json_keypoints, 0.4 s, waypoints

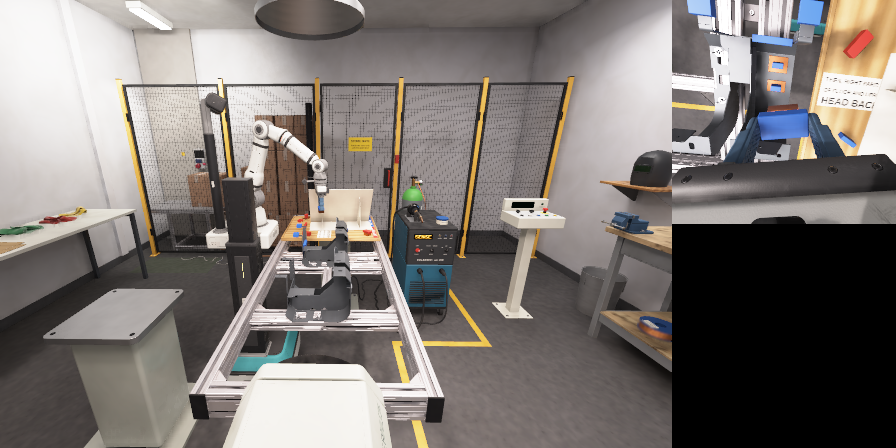R -64 -418 269, 0 -1 -100, 98 20 0, 53. Base. Camera -1567 -532 638, 96 2 -30, 2 -100 0
{"arm": {"points": [-64.3, -417.7, 389.4, -100.3, -425.7, 269.5, -28.5, -410.9, 269.4]}, "base": [0.0, 0.0, 0.000]}

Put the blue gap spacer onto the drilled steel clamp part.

{"arm": {"points": [-163.0, -512.5, 382.8, -196.0, -514.0, 263.2, -132.6, -513.0, 262.5]}, "base": [-0.2, 0.0, 0.000]}
